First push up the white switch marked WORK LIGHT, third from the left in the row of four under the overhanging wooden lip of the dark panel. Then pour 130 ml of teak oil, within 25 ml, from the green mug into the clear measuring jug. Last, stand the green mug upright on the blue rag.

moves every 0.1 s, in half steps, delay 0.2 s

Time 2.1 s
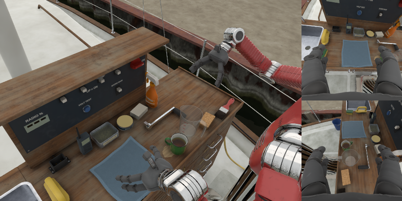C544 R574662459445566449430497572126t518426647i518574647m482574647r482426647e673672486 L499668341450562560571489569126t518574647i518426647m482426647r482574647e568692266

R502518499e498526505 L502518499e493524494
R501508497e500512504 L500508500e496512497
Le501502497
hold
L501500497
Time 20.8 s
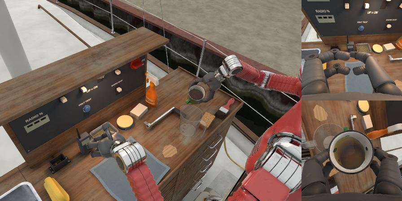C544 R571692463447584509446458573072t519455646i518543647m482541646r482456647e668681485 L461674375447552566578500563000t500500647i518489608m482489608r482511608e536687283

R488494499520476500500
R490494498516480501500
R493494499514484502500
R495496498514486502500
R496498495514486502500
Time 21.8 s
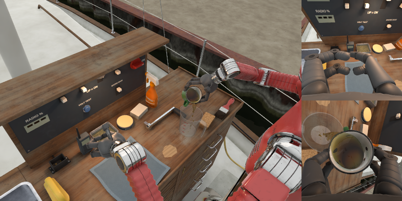C544 R565692463441580515429440537072t519455646i518543647m482541646r482456647e667678486 L461674375447553566578500563000t500500647i518489608m482489608r482511608e536687283

R497496495513490505500
R497496495513490505500
R497496495512492503500
R497496495511492504500
R497496495511492506500
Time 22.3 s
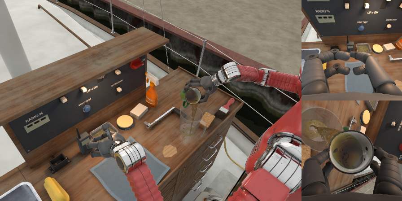C544 R564692462437575519428434523072t519455646i518543647m482541646r482456647e668678486 L461674375447553566578500563000t500500647i518489608m482489608r482511608e536687283

R500496496513492505500
R502494495513494505500
R500494496511494504500
R500496496511496504500e504496503
R500496496508496503500
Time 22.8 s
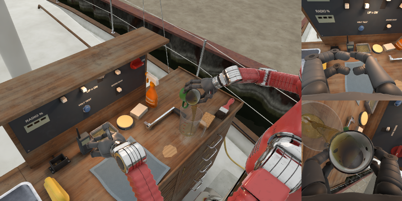C544 R563691461433570523430430510072t519455646i518543647m482541646r482456647e669678487 L461674375447553566578500563000t500500647i518489608m482489608r482511608e536687283

R501496497504498503500
hold
hold
hold
hold
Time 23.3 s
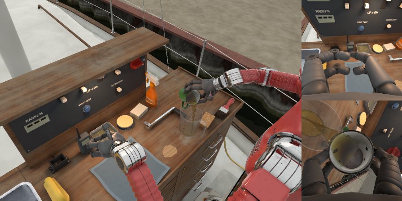C544 R563691461431568525431428506072t519455646i518543647m482541646r482456647e669678487 L461674375447553566578500563000t500500647i518489608m482489608r482511608e536687283

hold
hold
hold
hold
R502496499497502499500
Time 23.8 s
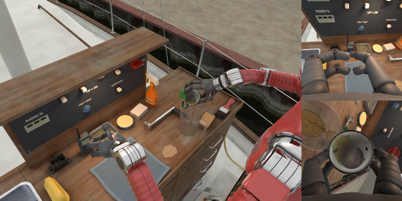C544 R563691461431568525431428506072t519455646i518543647m482541646r482456647e669678487 L461674375447553566578500563000t500500647i518489608m482489608r482511608e536687283

R503496501492504497500
R504496503487506495500
R504498505484508494500
R504498505481510493500
R506496504481512493500
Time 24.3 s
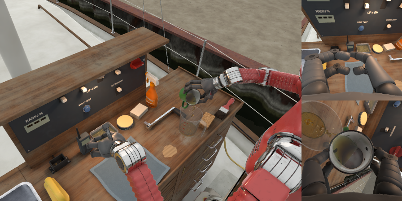C544 R563692462434572522429431513072t519455646i518543647m482541646r482456647e669678487 L461674375447553566578500563000t500500647i518489608m482489608r482511608e536687283

R506494504482512495500
R507496506482514495500
R509496505482516495500
R510494502482516495500
R510492502483516497500
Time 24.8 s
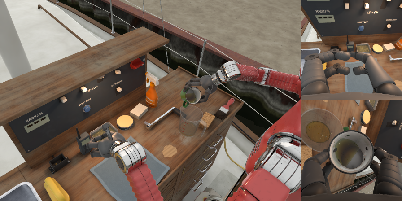C544 R565692463440579516428439533072t519455646i518543647m482541646r482456647e667678486 L461674375447552566578500563000t500500647i518489608m482489608r482511608e536687283

R512492501481518498500
R513494500481520498500
R513496500482522500500
R513498500482522500500
R515498500482522500500
